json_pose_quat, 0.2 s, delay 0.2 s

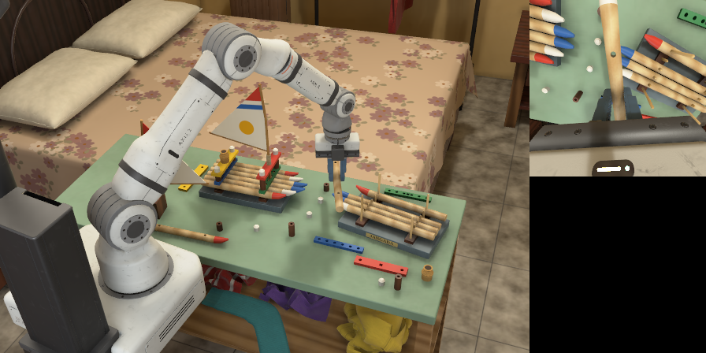R 599 -242 148, -2 -1 -100, 45 -89 0, 19. Camera -648 -779 1154, 69 42 -59, 48 -87 -6
{"arm": {"position": [0.599, -0.242, 0.148], "rotation": [0.003, 0.973, 0.232, -0.012], "gripper": 0.019}}

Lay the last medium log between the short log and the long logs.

{"arm": {"position": [0.636, -0.327, 0.144], "rotation": [0.005, 0.855, 0.519, -0.007], "gripper": 0.000}}
